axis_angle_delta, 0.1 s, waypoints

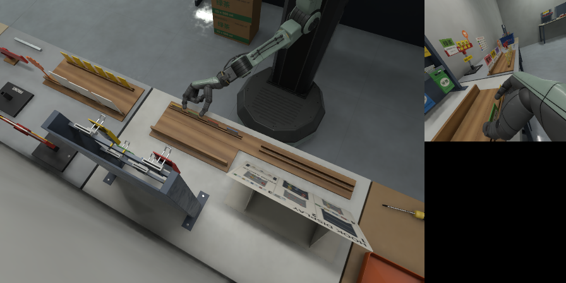R 578 -216 51, 83 4 -55, 5 -100 -1, 41, tips 20 15 148, 20 98 150, 8 53 90, -13 48 80. Base. Camera 972 217 997, -30 -28 -91, -53 85 -8

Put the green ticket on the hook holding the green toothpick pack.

position: 0.6 0.1 -2.6; rotation: -0.09 -1.00 0.01 8.4; gripper: 4.1; thumb: 0.0 -0.1 0.0; index: 0.0 0.1 0.0; middle: 0.0 0.0 -0.1; ring: 0.0 0.1 0.0
base: -0.1 0.0 0.0
